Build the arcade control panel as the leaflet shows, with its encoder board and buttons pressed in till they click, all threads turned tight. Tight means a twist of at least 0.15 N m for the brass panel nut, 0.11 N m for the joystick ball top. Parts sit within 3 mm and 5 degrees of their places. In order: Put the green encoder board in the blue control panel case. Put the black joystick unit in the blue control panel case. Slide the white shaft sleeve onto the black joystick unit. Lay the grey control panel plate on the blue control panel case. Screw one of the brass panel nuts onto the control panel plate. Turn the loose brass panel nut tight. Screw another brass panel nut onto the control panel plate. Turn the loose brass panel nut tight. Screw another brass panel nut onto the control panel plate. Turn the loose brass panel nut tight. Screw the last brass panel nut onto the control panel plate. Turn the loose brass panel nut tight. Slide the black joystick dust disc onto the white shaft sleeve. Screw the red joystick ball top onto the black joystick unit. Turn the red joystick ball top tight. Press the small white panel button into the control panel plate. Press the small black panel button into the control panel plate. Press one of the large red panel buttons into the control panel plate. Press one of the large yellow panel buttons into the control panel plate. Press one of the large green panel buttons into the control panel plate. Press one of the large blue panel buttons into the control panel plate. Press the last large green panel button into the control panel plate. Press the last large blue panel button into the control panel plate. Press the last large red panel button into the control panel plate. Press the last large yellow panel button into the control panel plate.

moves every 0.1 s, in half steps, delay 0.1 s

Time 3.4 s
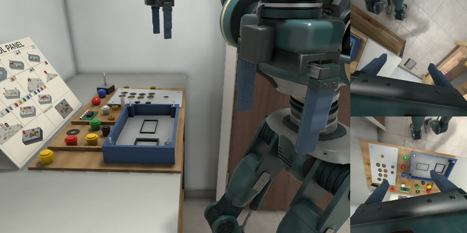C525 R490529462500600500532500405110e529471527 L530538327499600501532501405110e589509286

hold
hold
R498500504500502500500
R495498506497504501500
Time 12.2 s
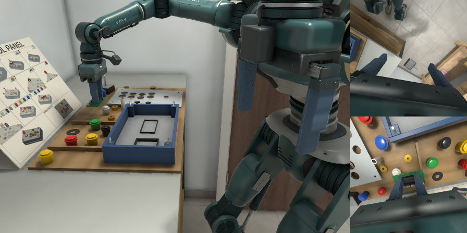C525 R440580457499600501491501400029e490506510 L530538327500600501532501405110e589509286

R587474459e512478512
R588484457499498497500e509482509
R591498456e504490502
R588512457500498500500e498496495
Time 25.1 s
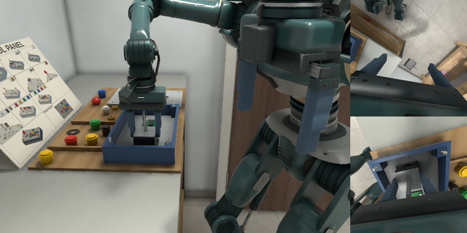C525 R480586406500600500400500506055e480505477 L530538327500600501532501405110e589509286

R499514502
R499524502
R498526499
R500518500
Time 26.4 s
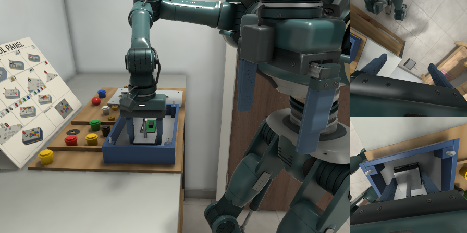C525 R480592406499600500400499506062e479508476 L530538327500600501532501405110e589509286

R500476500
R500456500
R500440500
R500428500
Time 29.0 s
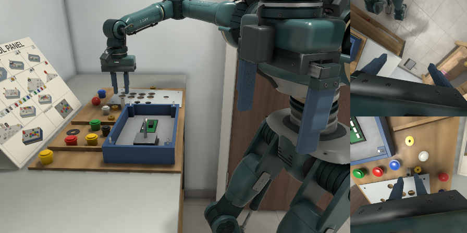C525 R452581477500600502400500503028e504511529 L530538327500600501532501405110e589509286

R500518500
R500530500
R501538498
R501534498
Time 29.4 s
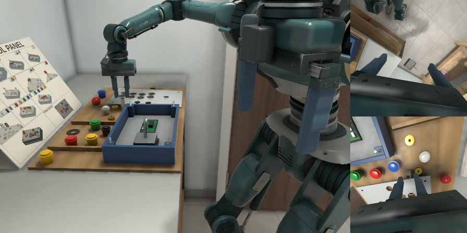C525 R452587477500600502400500503028e503512528 L530538327500600501532501405110e589509286

R500524500
R498512499
hold
R500500500
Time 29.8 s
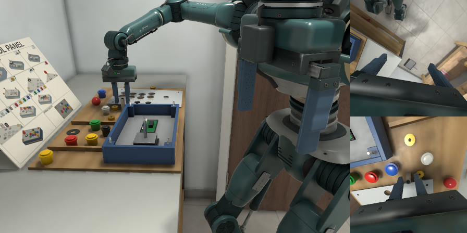C525 R452591477500600502400500503028e503513527 L530538327500600501532501405110e589509286

R500500500500500500472
hold
hold
hold
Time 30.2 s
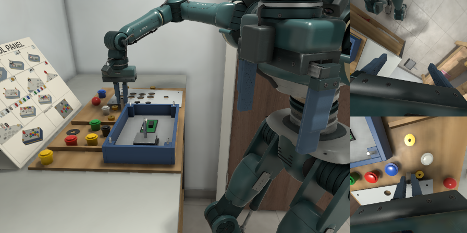C525 R452591477500600502400500503013e503513527 L530538327500600501532501405110e589509286

hold
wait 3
R500478500e504486502
R502454496
R509436476
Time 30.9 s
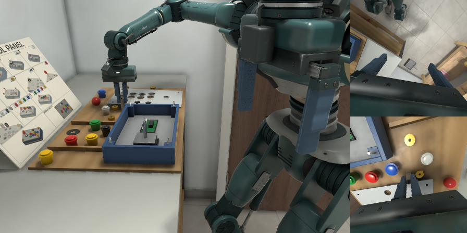C525 R452587477500600501400500503013e503511528 L530538327500600501532501405110e589509286

R519430454500498500500
R526432435
R532442422500498500500
R534460412500496500500
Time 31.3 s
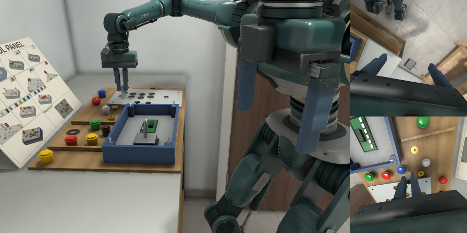C525 R456573466499600501400499503013e501506524 L530538327500600501532501405110e589509286

R536474407e465468451
R536484407499496497500
R537484405
R537486405498496499500
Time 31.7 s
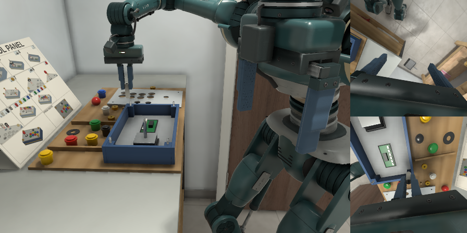C525 R464567446500600501400500500013e492500512 L530538327500600501532501405110e589509286

R537486405
R537486405500496500500
R537486405500496500500e475474416
R537488405
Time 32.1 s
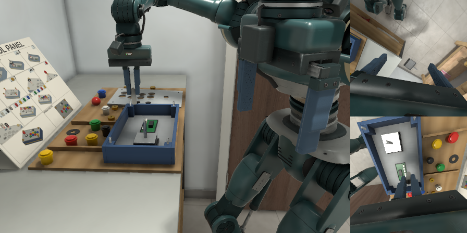C525 R472564425500600501400500497013e486496495 L530538327500600501532501405110e589509286

R535490410499498502500
R527498431
R517506453498498499500
R508506477498498499500
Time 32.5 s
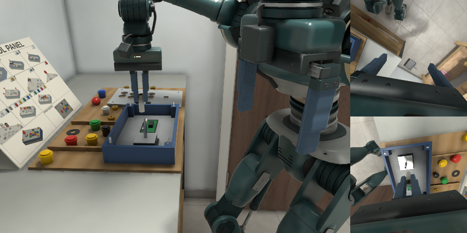C525 R479563408499600501400499496013e483494480 L530538327500600501532501405110e589509286

hold
hold
hold
R499506502
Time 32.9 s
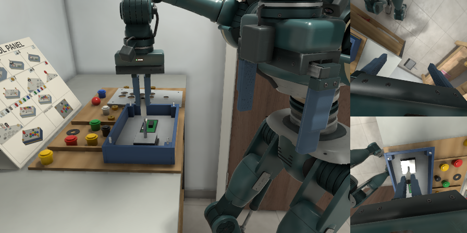C525 R479564406499600500400499495013e483494480 L530538327500600501532501405110e589509286

R502512501
R502526501
R500534500
R500524500
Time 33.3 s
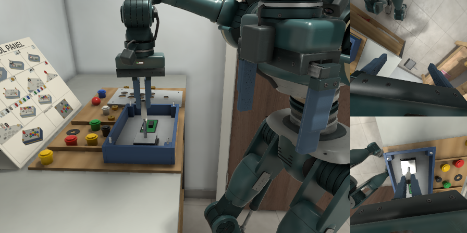C525 R480568406499600500400499495013e482496479 L530538327500600501532501405110e589509286

R500508500
R500500500
hold
R500502500
R500510500
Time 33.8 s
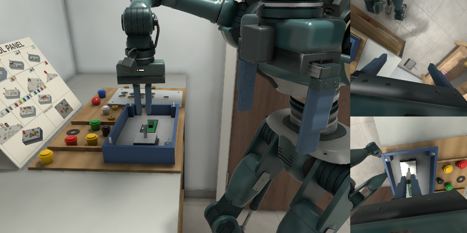C525 R480570406499600500400499495013e482497479 L530538327500600501532501405110e589509286

R500522500
R500534500
R500542500
R500538500
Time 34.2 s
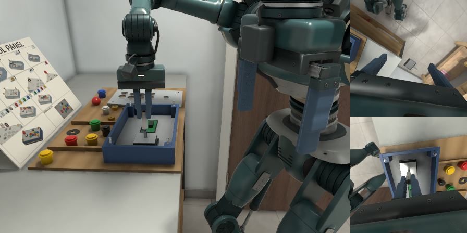C525 R480575406499600500400499495013e481500478 L530538327500600501532501405110e589509286

R500528500e498506495
R500514500
hold
hold
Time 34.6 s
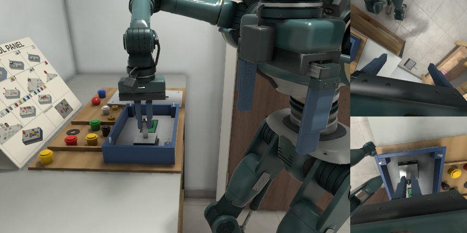C525 R480580406499600500400499495013e481501478 L530538327500600501532501405110e589509286

R500500500500500500510
hold
hold
hold
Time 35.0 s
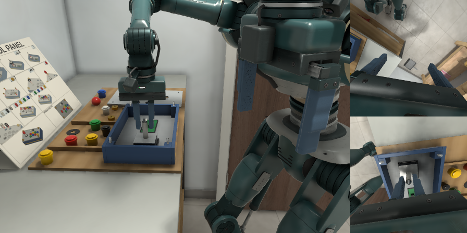C525 R480580406499600500400499495023e481501478 L530538327500600501532501405110e589509286

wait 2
R500472500
R499448506500498500506
R498448537500486500500
R497466569500472500500
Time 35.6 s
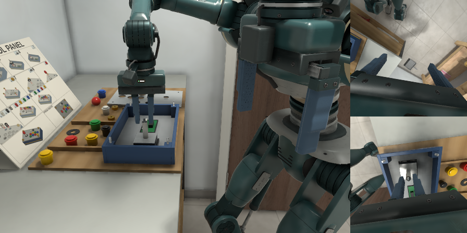C525 R479573407499600500400499493028e482498482 L530538327500600501532501405110e589509286

R495492592500462500500
R495512601502458501500
R496522604502458501500e533516596
R497524602502458501500e540518595
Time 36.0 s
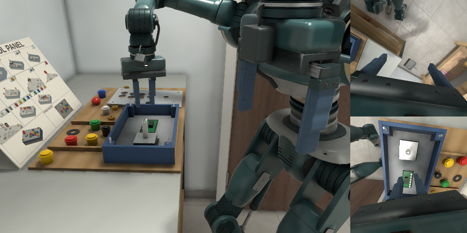C525 R479572427498600500406499465029e488500503 L530538327500600501532501405110e589509286

R495522601502458501500e546524592
R495522601502458501500e554530589
R495522601502458501500e562530586
R495524601502458501500
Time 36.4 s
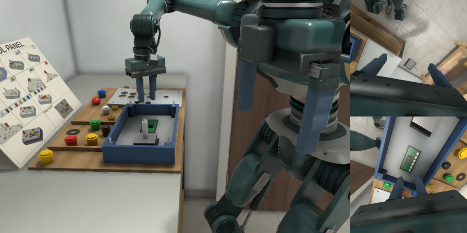C525 R478577450498600500422498438029e499506523 L530538327500600501532501405110e589509286

R494524603502458501500
R495522601502458501500
R497522602502458501500
R495522601502458501500
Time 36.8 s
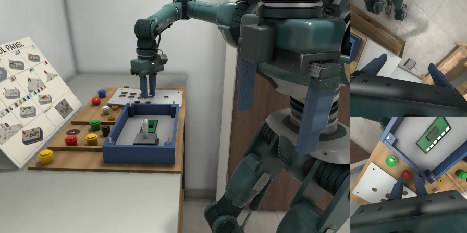C525 R477582472497600500444499417029e517515538 L530538327500600501532501405110e589509286

R494524603504458502500
R495524601504458502500
R495522601502458501500
R493520596502460501500
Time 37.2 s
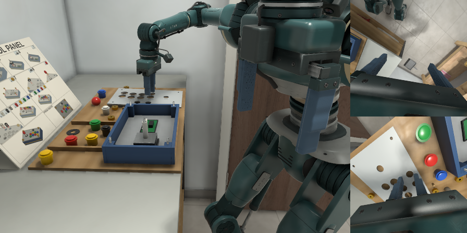C525 R476587494497600501472500404029e534523546 L530538327500600501532501405110e589509286

R496516575504468502500e548520511
R496512551504478502500e527518504
R497506525502488501500e513510501
Re504498502
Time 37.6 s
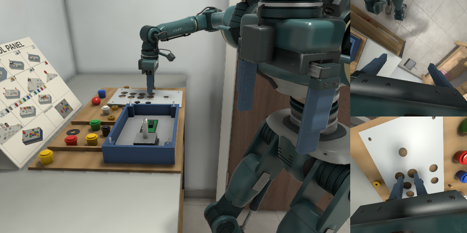C525 R475590509496600501493501400029e541526547 L530538327500600501532501405110e589509286

hold
hold
R501510498
R501524498
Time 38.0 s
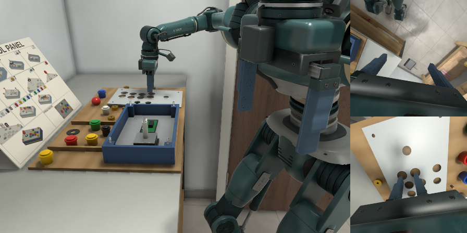C525 R475590509496600501494501400029e541525547 L530538327500600501532501405110e589509286

R500530500
R500526500
R500516500
hold
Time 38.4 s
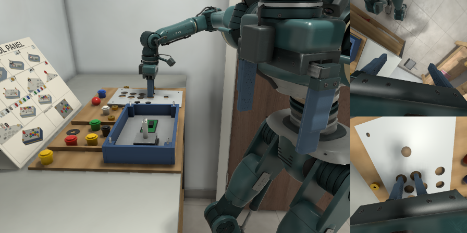C525 R476596509496600502494501400029e540525547 L530538327500600501532501405110e588509286

hold
R501500498501500498471
hold
R500500500
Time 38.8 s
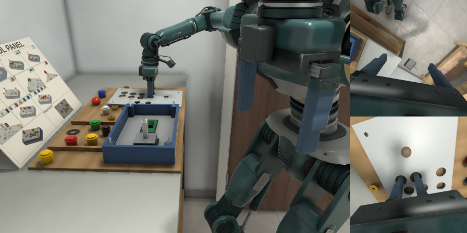C525 R476596509497600502494502400021e539525547 L530538327500600501532501405110e589509286

hold
hold
hold
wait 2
R500486500
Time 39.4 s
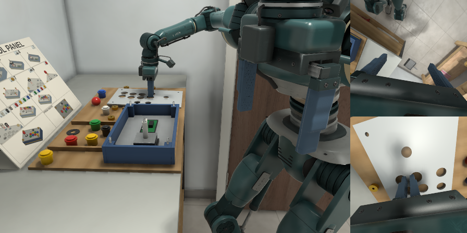C525 R476596509497600502494502400008e539525547 L530538327500600501532501405110e588509286

R500470500
R498444499
R500424496499502502500
R503424475497512501500
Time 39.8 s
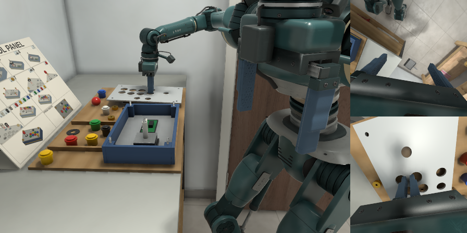C525 R475588509497600502493502400008e541525547 L530538327500600501532501405110e588509286

R504436453498524499500
R504458438499530497500
R506474430498534499500
R507484428498536499500
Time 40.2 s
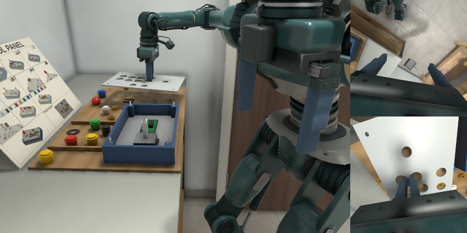C525 R476576498497600502475501403008e534522546 L530538327500600501532501405110e588509286

R507486428498538499500
R507488428498538499500
R507488428498536499500
R507486428496536498500e447470471
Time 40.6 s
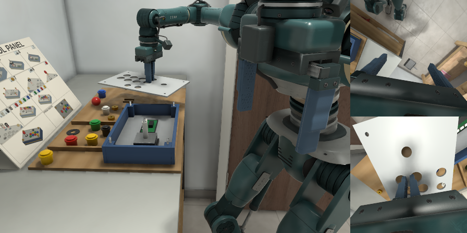C525 R477573483498600501449500414008e522517541 L530538327500600501532501405110e588509286

R508486429496538498500e448466469
R506486430498538499500e446464464
R506488430498536499500
R507486428498536499500
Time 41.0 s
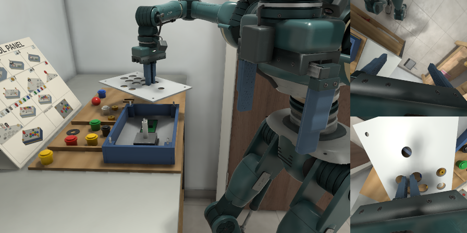C525 R479571467499600501427500431008e510510534 L530538327500600501532501405110e589509286

R507488428498538499500
R507492428498538499500
R507496428500536500500
R507498428500536500500
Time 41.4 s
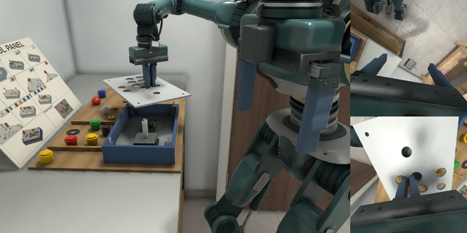C525 R480569451499600500411500454008e499504522 L530538327500600501532501405110e589509286

R507500428498538499500
R506500430498538499500
R508500431498536499500e465482433
R508500431498536499500e469480433
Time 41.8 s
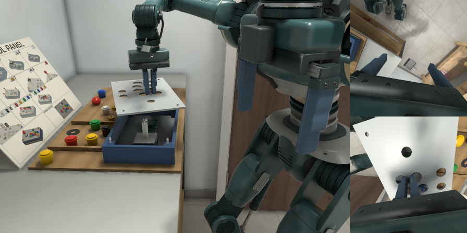C525 R482570436500600500402500481008e490501508 L530538327500600501532501405110e589509286

R505500432500536500500
R505502445500528500500
R504504462500518500500
R501502483
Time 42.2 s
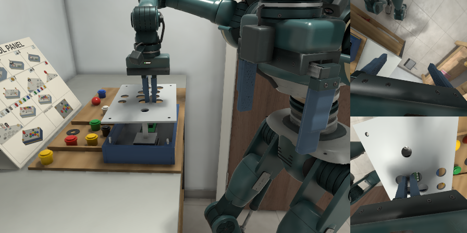C525 R483570423500600500400500504008e485499496 L530538327500600501532501405110e589509286

hold
R500498500497500501500
hold
hold
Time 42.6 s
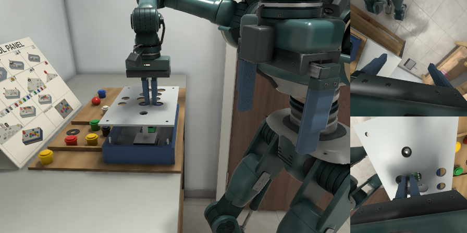C525 R483571421500600499400500506008e485499496 L530538327500600501532501405110e589509286

R500504500502500501500
R501512503
R501536503
R500556500
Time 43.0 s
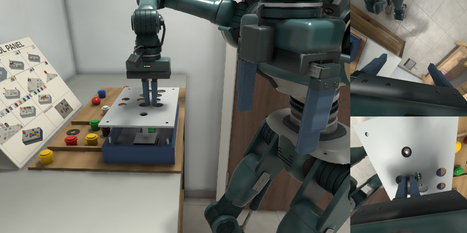C525 R483573422500600500400500506008e484501495 L530538327500600501532501405110e589509286

R500550500
R500530500
hold
R500504500
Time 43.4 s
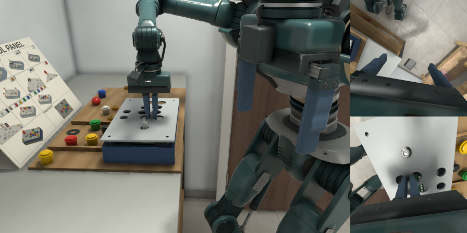C525 R483582422500600500400500506008e483505494 L530538327500600501532501405110e589509286

hold
R500498500
hold
hold
R500508500
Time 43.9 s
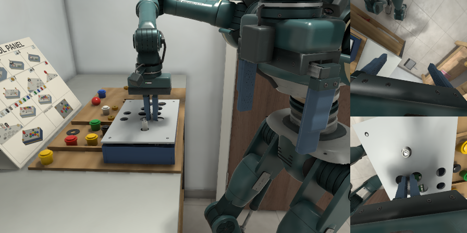C525 R483582422500600500400500506008e483505494 L530538327500600501532501405110e589509286

R500518500
R500514500
hold
hold
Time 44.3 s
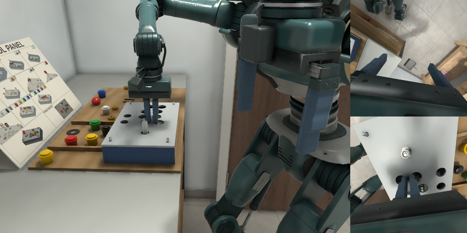C525 R483585422500600500400500506008e483506494 L530538327500600501532501405110e589509286

R500502500500500500516
hold
hold
hold
